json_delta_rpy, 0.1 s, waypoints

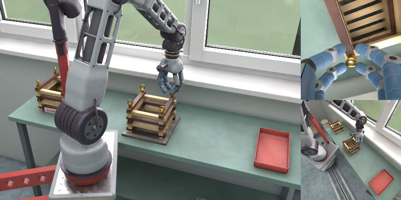R 633 332 893, -2 -2 -100, -76 65 0, 15, tips 19 -16 146, 18 15 147, -18 15 147, -18 -15 147. Base. Camera 484 -894 1584, 5 86 -52, 100 -5 0

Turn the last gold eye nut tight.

{"arm": {"position": {"x": 8.7, "y": -4.7, "z": -0.2}, "rotation": {"roll": -1.8, "pitch": 1.4, "yaw": 31.7}, "thumb": {"thumb_x": 0.0, "thumb_y": 0.1, "thumb_z": 0.0}, "index": {"index_x": 0.0, "index_y": 0.3, "index_z": 0.0}, "middle": {"middle_x": 0.0, "middle_y": 1.7, "middle_z": -0.6}, "ring": {"ring_x": 0.0, "ring_y": 0.1, "ring_z": 0.0}}, "base": {"forward": -0.1, "left": 0.1, "turn_left": 0.0}}
